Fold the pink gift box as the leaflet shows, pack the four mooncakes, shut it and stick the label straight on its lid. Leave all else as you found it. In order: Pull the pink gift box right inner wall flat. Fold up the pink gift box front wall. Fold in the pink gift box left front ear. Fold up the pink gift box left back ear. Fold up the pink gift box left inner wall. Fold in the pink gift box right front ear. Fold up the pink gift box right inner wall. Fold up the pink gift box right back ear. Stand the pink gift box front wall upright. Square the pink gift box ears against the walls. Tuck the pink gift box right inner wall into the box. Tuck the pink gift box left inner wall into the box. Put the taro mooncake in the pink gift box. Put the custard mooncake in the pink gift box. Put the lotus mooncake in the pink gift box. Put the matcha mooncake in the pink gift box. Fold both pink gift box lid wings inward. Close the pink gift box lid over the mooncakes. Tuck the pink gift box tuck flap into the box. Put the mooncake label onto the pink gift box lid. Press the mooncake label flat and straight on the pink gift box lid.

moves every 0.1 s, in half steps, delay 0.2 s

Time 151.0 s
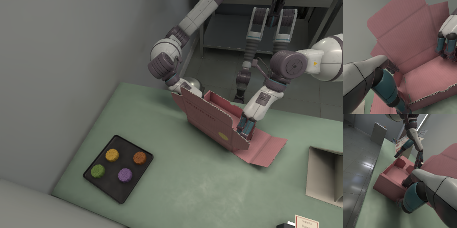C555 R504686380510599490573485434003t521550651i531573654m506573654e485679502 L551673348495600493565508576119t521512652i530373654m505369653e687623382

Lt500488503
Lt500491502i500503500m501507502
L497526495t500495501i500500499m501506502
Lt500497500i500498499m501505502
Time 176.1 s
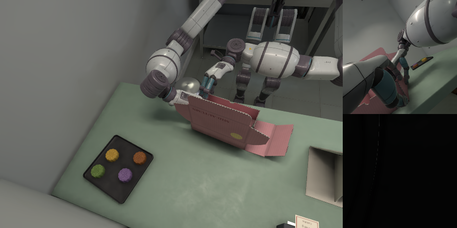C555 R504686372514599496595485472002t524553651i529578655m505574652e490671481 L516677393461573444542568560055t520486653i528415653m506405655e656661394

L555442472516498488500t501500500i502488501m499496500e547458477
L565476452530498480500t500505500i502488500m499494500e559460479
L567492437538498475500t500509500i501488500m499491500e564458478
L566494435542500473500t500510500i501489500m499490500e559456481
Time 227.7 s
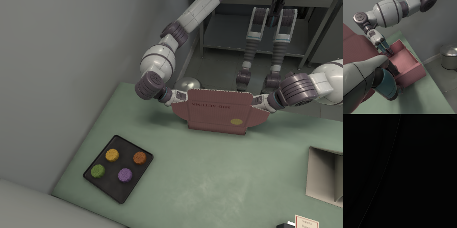C555 R499685374510600499598490485003t522546653i530570654m506569653e484659479 L554685362497600500597503477004t522451650i530427653m506426652e684649388

L506502499506500526500t502481493m500506498
L505502497505500520500t502482493i499513495
L503500498504500514500i499515495m500509497
L503500498503500510500
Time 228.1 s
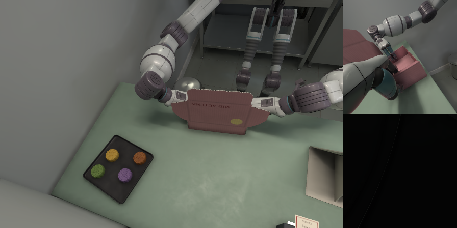C555 R499685374510599499598490485003t522546652i530570654m506569654e484659479 L555685362477597505595523478003t522449650i530425654m506425653e693658392

L502500496501500506500
hold
L501500497
hold
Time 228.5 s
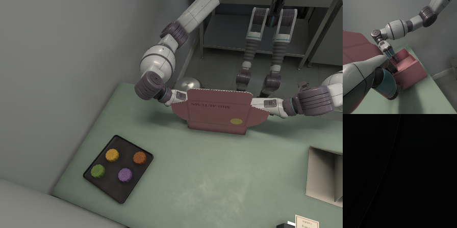C555 R499685374510599499598490485003t522546652i530570654m506569654e484659479 L555685362471596507593530478003t522449650i530425654m506424654e696661394

Lt502484494i499516494m501510495
hold
Ri499480491
L501504497499500494500
L499508498497498488500
L498508497498498485500
L498512497498498485500
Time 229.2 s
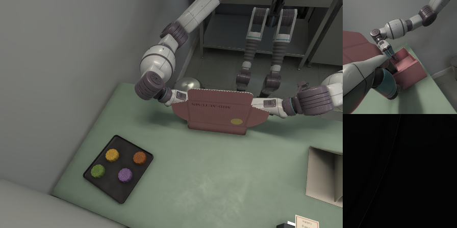C555 R499685374510599499598490485003t522546652i530570654m506569654e484659479 L555685362474596506594527478003t522449650i529425654m506425654e695661393

L499516498498500485500
L499520498496500486500
L501524497498498489500
L502528496t502485494m500511495
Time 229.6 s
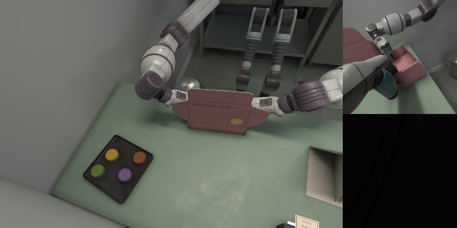C555 R499685374510599499598490485003t522546652i530570654m506569654e484659479 L555685362483598504596517478003t522449650i529425654m506425653e692657391

L504532495t503483493m500508497
L504534495
L502536496
L498538497
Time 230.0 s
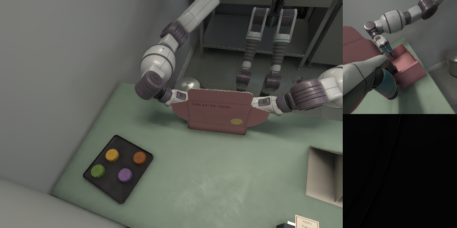C555 R499685374510600499598490485003t522546652i530570654m506569654e484659479 L555686362485599503597515479003t522448649i529425654m506424653e691655391

L500538496
L502534496
hold
hold
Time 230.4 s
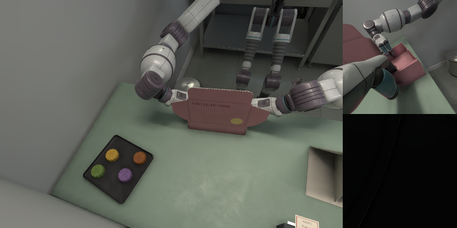C555 R499685374510600499598490485003t522546652i530570654m506569654e484659479 L555687362485599503597515479003t522448649i529425654m506424653e691656391

hold
L501520497
L499514498t502487495i500512496m500506498
L498508497t501496499i500504499m500502500
L498502497t500500499i500499500m500499500e500490496
L499502498t500500499
Lt500500499i500499500
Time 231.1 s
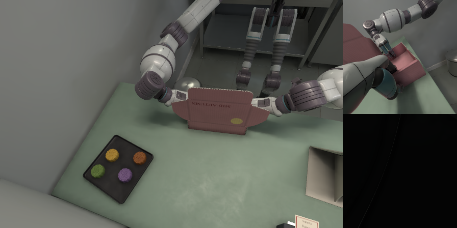C555 R499685374510600499598490485003t522546652i530570654m506569653e484659479 L555687362486599503597514479004t522449650i529425654m506424654e691656391

Lt500501500m500499500
Lt500502501i500497500m500497500
Lt500511502i500493500m500492500
Lt500515503i501490500m500492500
